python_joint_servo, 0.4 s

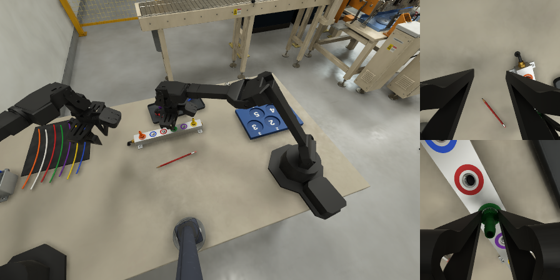R joints 47 41 61 0 77 168, 424 -78 46, 0 0 -100, 86 -51 0, 19. L joints 43 16 82 0 81 -78, 378 167 155, 0 -1 -100, 85 -52 1, 38. Camera -94 -29 657, 52 -23 -82, -40 -92 0
right.servo_j([0.822, 0.717, 1.073, 0.000, 1.351, 2.929])
right.gripper.move(0.019)
left.servo_j([0.757, 0.279, 1.431, 0.007, 1.419, -1.367])
left.gripper.move(0.038)

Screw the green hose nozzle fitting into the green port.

right.servo_j([0.822, 0.717, 1.073, 0.000, 1.351, 2.930])
right.gripper.move(0.034)
